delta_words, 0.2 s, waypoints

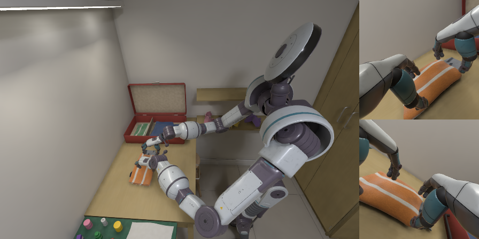R -285 965 969, -23 97 2, -97 -23 5, 80, tips 21 8 153, 30 108 155, 5 108 155. L -293 967 821, -11 96 26, 92 20 -33, 80, tips 21 -8 153, 30 -108 155, 6 -108 154. Base. Camera 1056, -3 56 83, 100 6 0

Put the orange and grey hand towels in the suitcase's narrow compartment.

R right 8 near 22 ccw 2 open 1t500500500i500500500m500500500 L right 11 near 22 ccw 2 open 1t500500500i500500500 B512499488
